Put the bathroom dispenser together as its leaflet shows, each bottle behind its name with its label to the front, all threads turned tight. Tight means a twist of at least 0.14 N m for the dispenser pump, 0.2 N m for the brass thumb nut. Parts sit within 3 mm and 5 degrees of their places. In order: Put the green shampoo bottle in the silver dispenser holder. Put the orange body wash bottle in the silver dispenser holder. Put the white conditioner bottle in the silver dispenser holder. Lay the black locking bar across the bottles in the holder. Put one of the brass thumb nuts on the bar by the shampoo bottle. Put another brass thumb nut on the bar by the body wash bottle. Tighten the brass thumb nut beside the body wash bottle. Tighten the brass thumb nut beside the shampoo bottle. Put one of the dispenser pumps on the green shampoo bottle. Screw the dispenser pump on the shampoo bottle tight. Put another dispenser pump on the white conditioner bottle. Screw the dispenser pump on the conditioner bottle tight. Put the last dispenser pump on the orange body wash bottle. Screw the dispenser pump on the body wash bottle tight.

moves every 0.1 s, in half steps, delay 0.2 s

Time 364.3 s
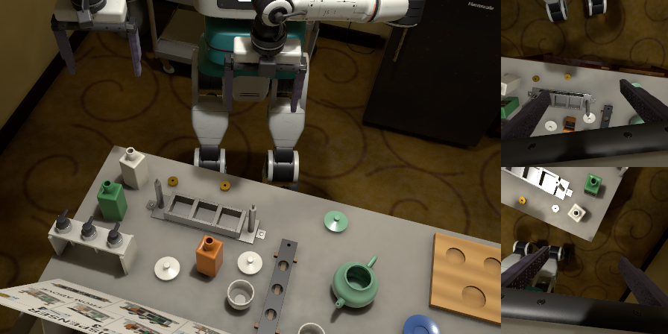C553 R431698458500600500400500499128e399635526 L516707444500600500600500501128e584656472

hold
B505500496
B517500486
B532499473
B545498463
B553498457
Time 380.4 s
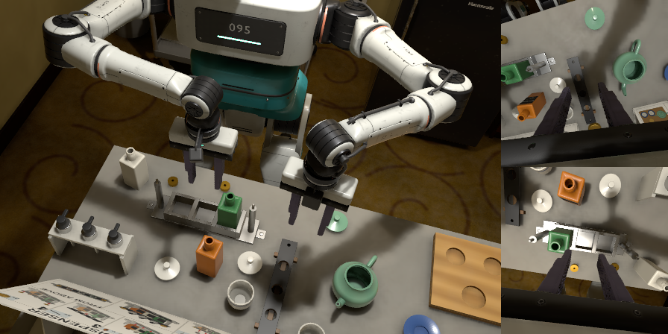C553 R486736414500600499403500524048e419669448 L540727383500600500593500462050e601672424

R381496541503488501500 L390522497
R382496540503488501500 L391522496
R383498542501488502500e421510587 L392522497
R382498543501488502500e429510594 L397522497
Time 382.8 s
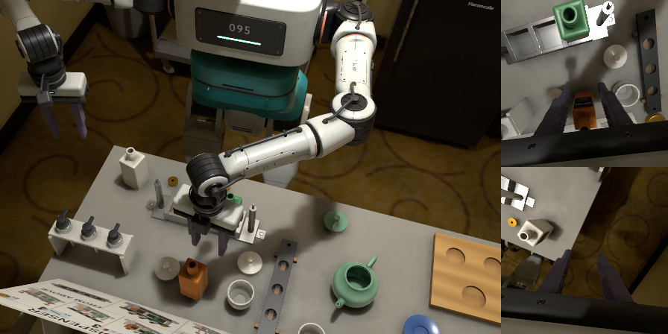C553 R408733442500600500400500498048e373680507 L490750382500600500593500463050e557681416

hold
L500468500
L497440495497500499500
L483436471487500505500
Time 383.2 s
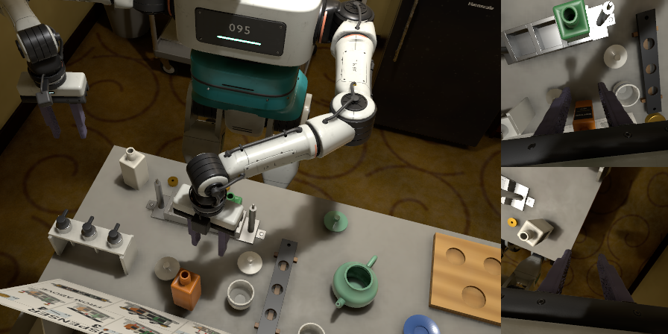C553 R408733442500600500400500498048e373680507 L490750382500600500593500463050e557681416

L468454445474500510500
L455474422464500514500
L451492415462500515500e486492504
L462520434470500512500e493508500
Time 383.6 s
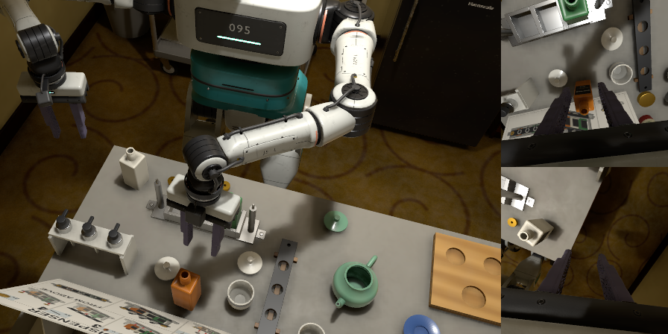C553 R408733442500600500400500498048e373680507 L486738375496599490593500463050e556676416

L477544460481500507500e499524498
L490558483490500503500e502530496
L497554495
L500532500
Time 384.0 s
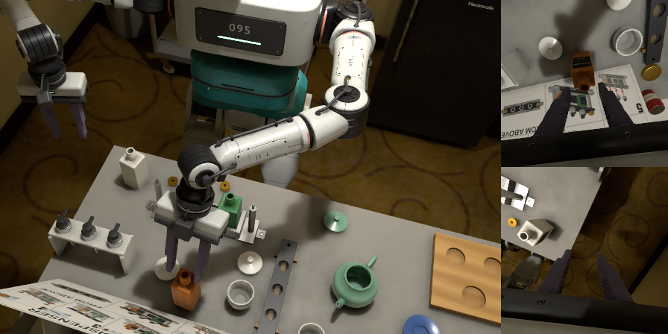C553 R408733442500600500400500498048e373679507 L478743361488594469593499463050e553678417

L501512502
hold
hold
L500500500500500500460
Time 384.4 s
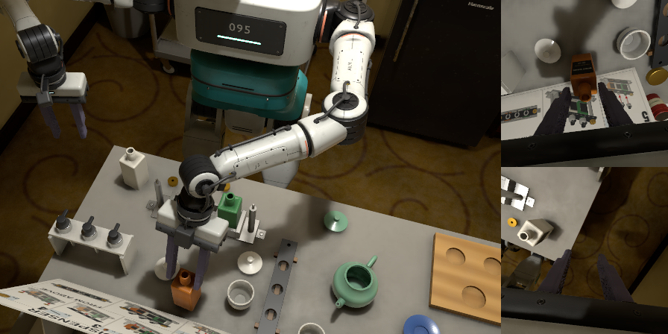C553 R408733442500600500400500498048e373679507 L478749361487594468593500463050e553681416

L500500500500500500460
L500500500500500500460
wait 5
L500500500500500500469
hold
L500494500
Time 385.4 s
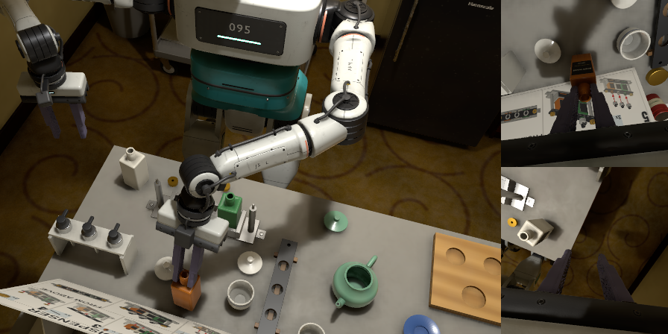C553 R408733442500600500400500498048e373679507 L478749361487594468593500463022e554681416

L500462500
L500424500
L500394500
L499382503e491440512
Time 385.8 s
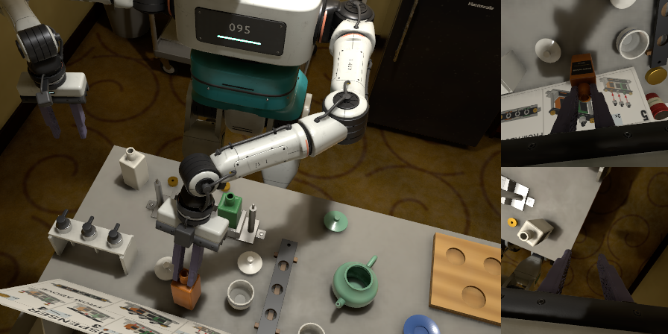C553 R408733442500600500400500498048e373679507 L478746361488594468593500463021e554680416

L496382516e488434516
L494392538500498500500
L491422572500494500500
L488456599500492500500
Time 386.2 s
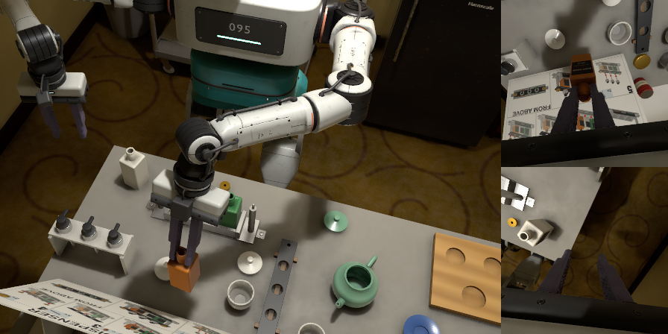C553 R408733442500600500400500498048e373679507 L478722362487594468593500463021e552668419

L485482615500492500500e514470508
L485496622502492499500e505474509
L483502623502492499500e494478510
L485506622503492501500e485480511
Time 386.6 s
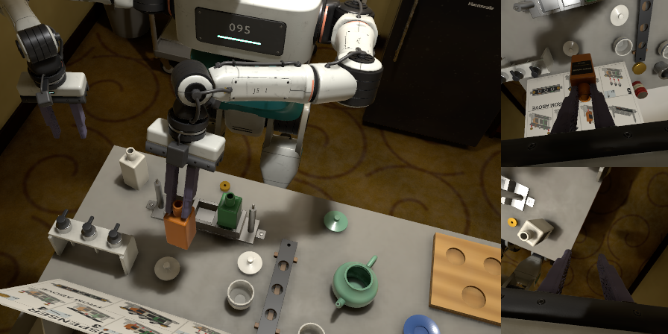C553 R408733442500600500400500498048e373679507 L476710379489594467594500467021e555659421

L485524615503492501500e480488509
L487550598502492499500
L491584561
L495608524
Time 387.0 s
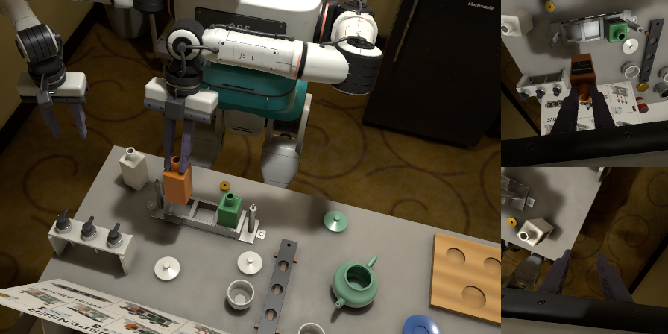C553 R408733442500600500400500498048e373679507 L472712408491594466596500473021e553655423

L500600504
L501576502e497530490
L499540503
hold
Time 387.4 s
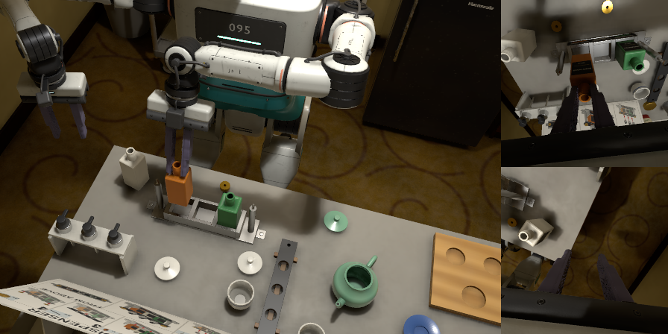C553 R408733442500600500400500498048e373679507 L471732416492594466597499475021e549663421

L500500500
hold
L500502500
L500514500
L500530500
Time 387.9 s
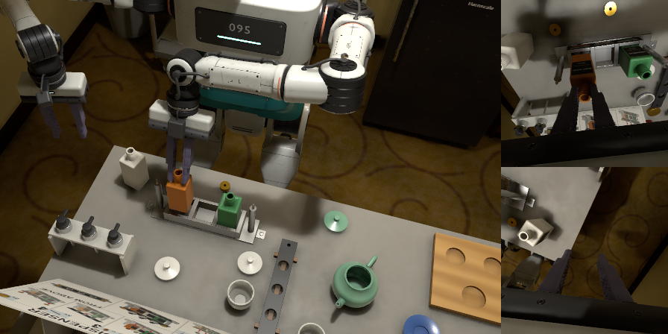C553 R408733442500600500400500498048e373679507 L471737416492594467597500475021e549665420

L500544500
L500546500
L500530500
hold
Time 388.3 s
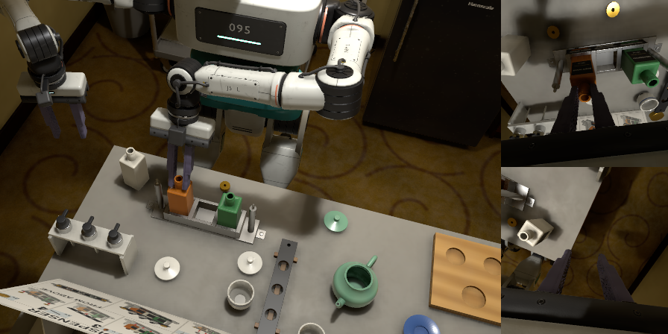C553 R408733442500600500400500498048e373679507 L471745416492594467597500475021e548668420

hold
L500500500500498500500
hold
hold
L501500497500500500527
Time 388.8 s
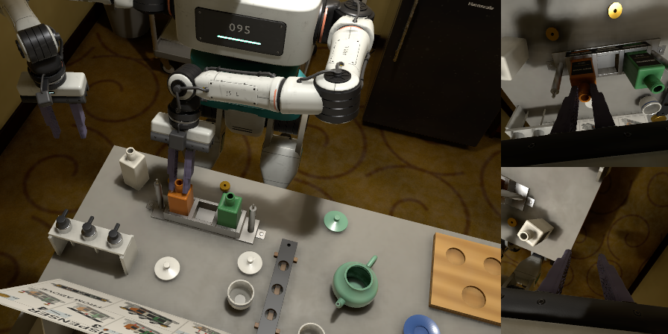C553 R408733442500600500400500498048e373679507 L471747416492594467597500476021e548670419

hold
L500500500
hold
hold
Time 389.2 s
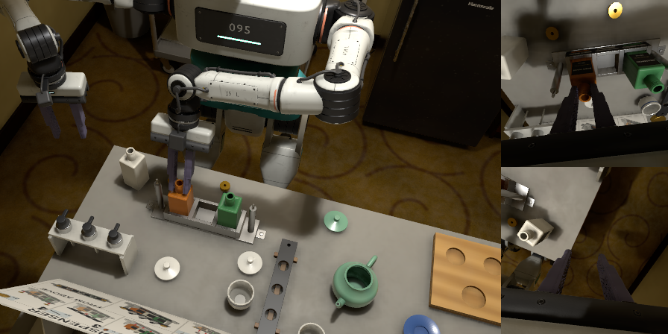C553 R408733442500600500400500498048e373679507 L471747416492594467597500476033e548670419

hold
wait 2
R527504498500488500500 L500468500
R556508498500474500500 L507442496500500500503
R580510495501464502500 L545454479506500499500
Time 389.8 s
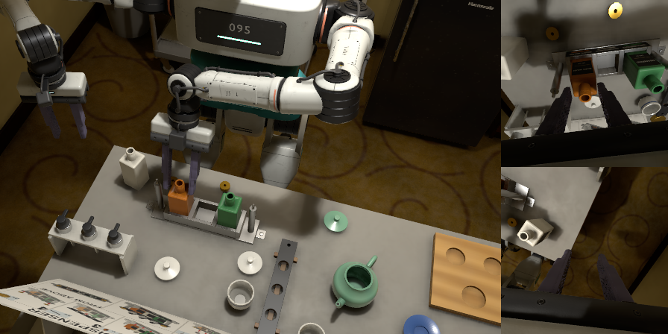C553 R408733442500600500400500497048e373679507 L471746416492594467597499476048e548670419

R591512494500458500500 L585480463512502497504e592492488
R594512492500458500500e521484437 L605492454514502496500e610500490
R589510495500460500500e525482435 L609492453514500496500e609506497
R574508497499466498500 L608492454514500496500e604510505
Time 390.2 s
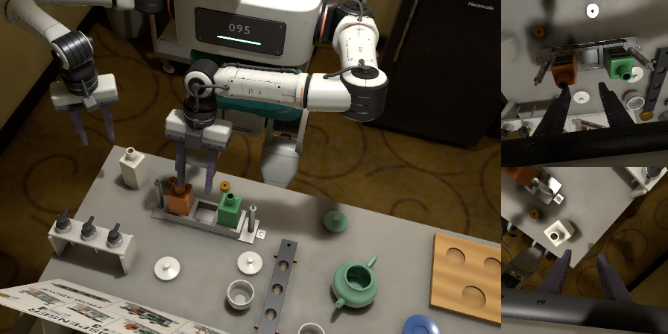C553 R423735441500600500404500473048e375678497 L480738411493595471597500475052e559666418

R554508497499474498500 L608492452513500495504e599510512
R529504497 L608492452513500495500e591512517
R509502499502496499500 L609492453513502495500e581514520
L609492453513502495500e571510524
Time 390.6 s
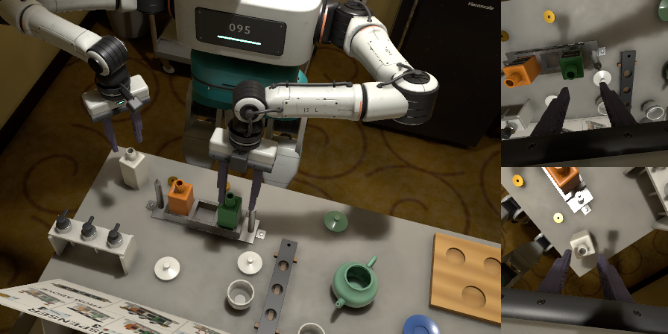C553 R439737440499600500414499449048e380675485 L504736401495598481597500475056e583668419

L607492453513500495505e562510524
L607490453513500495500e552508523
L604492456513500495500e545508522
L589494463511500496500e530506515
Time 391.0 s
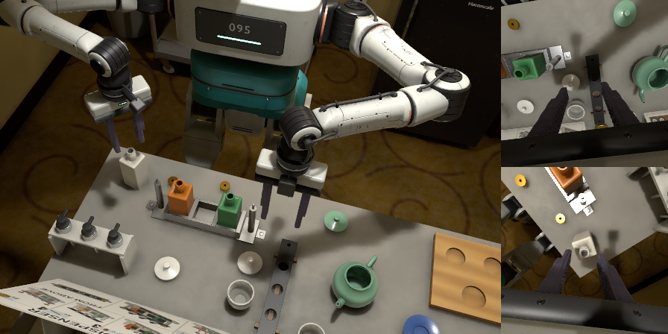C553 R441737440500600500415500448048e380675484 L530734389497600492596500474061e600671424

L566494471510500497500e517506509
L534496483e507500505
L510500494
hold
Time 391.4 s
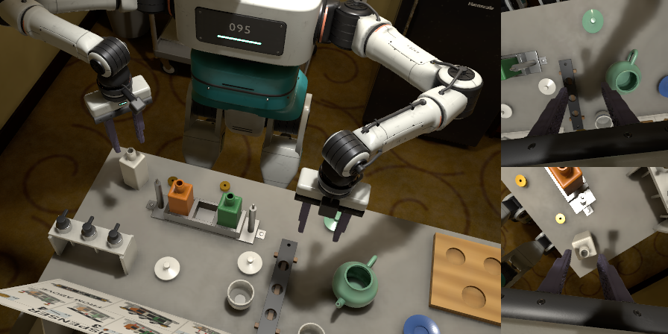C553 R441737440500600500415500448048e380675484 L548733382499600500596501473061e607673427

hold
R500526500
R500552500
R500558500
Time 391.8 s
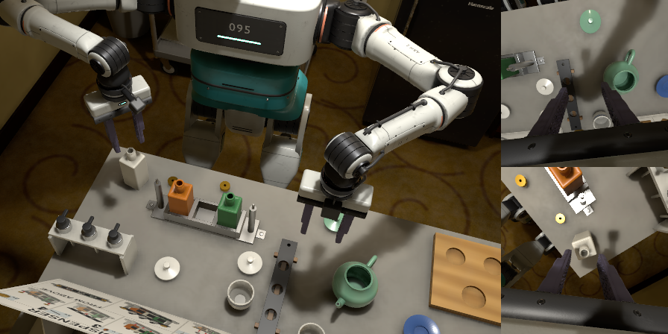C553 R440737440500600500415500448048e380675484 L548733381500600500596500473061e607672428

R500550500
R502530499
hold
hold
